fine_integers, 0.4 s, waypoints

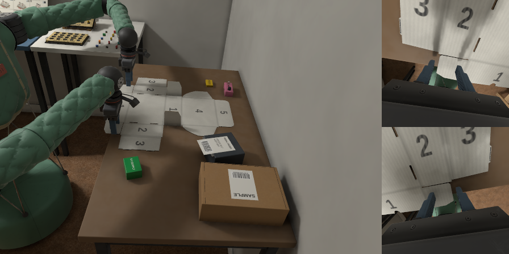R 625 -210 30, 0 7 -100, -1 -100 -7, 50. L 629 146 32, 0 -7 -100, -1 -100 7, 50. Base. Camera 831 -1078 704, 8 79 -60, 100 -3 9
62538,-20985,3047,-30677,156,50,4966,62918,14611,3202,30686,-177,29,5022,0,0,0

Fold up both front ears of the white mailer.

62385,-20016,1118,-30677,160,51,4966,62761,13763,1200,30683,-173,33,5022,-1,-1,1
